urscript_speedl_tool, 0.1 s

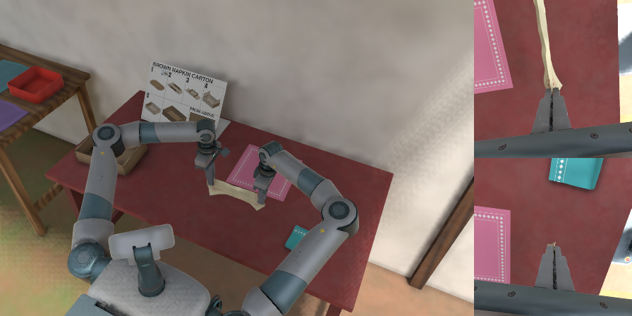R 119 1235 1017, -6 100 3, -43 0 -90, 2. L -78 1235 1110, 6 100 -4, -42 -1 -91, 2. Base. Camera 2158, 1 70 71, 100 -2 0

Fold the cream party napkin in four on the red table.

speedl(in_tool([0.004, -0.091, -0.015, 0.00, 0.00, 0.00]), a=5) # right
rq_move(246) # right
speedl(in_tool([0.002, -0.091, -0.002, 0.00, 0.00, 0.00]), a=5) # left
rq_move(255) # left
set_base([0.000, 0.000, 0.00])
